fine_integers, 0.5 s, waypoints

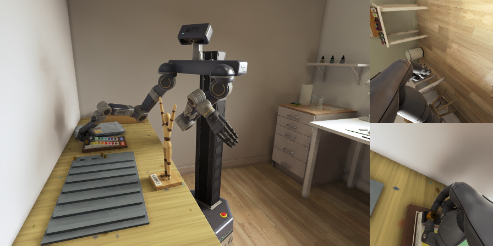R 557 -395 51, 0 0 -100, 70 -71 -1, 8, tips 17 31 107, 18 63 108, 7 44 63, -9 42 56, -22 42 51. L 199 341 186, -70 29 -65, -58 -76 29, 96, tips 15 12 123, 21 -106 124, 4 -106 125, -13 -107 122, -28 -104 102. Base. Camera 1057 882 533, -70 -66 -27, -69 72 1
55736,-39469,5084,-29029,-11884,19,756,1739,3088,10682,1797,6284,10778,654,4404,6348,-920,4203,5639,-2190,4196,5119,19861,34134,18573,26388,-10872,-13109,9600,1504,1201,12308,2110,-10568,12423,401,-10621,12529,-1255,-10689,12155,-2815,-10437,10222,0,0,0

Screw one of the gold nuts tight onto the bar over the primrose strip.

55886,-39583,5024,-19809,-24266,63,649,1747,3279,10613,1795,6152,10780,654,4387,7398,-984,4032,6590,-2104,3918,5994,19908,34162,18559,26370,-10882,-13111,9600,1504,1201,12308,2110,-10568,12423,401,-10621,12529,-1255,-10689,12155,-2815,-10437,10222,-5,0,-5
